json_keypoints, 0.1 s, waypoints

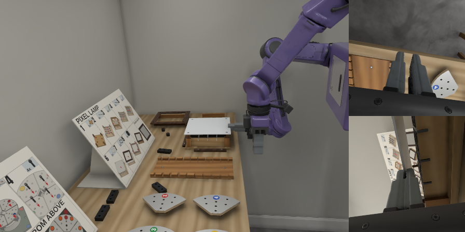R 512 -46 76, 99 16 2, 2 0 -100, 2. L 382 260 130, 0 0 -100, -17 99 0, 12. Base. Camera 348 1060 531, 34 -88 -33, -94 -33 -8
{"right": {"points": [394.1, -65.3, 73.6, 512.2, -45.5, 87.0, 512.6, -45.5, 64.6]}, "left": {"points": [381.6, 260.1, 250.2, 379.2, 275.7, 130.2, 384.5, 244.2, 130.2]}, "base": [0.0, 0.0, 0.000]}

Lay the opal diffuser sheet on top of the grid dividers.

{"right": {"points": [394.2, -65.2, 72.7, 512.3, -45.4, 85.6, 512.8, -45.5, 65.5]}, "left": {"points": [382.0, 259.5, 250.3, 378.6, 275.0, 130.3, 383.9, 243.5, 130.3]}, "base": [0.2, 0.0, 0.000]}
